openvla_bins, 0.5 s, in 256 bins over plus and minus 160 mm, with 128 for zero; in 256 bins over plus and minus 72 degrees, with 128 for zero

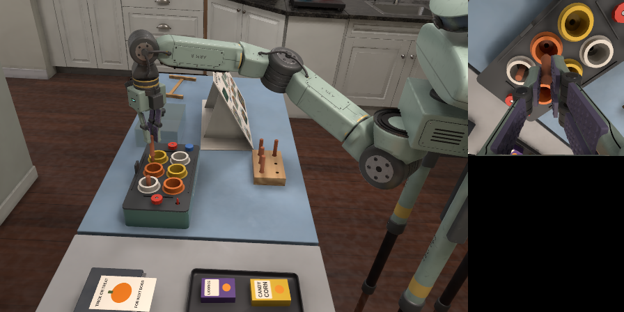R -230 -56 1000, -5 83 56, 67 -38 63, 10. Base. Camera 710, 5 -83 -55

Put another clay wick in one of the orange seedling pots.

125 171 157 128 128 128 15 128 128 128
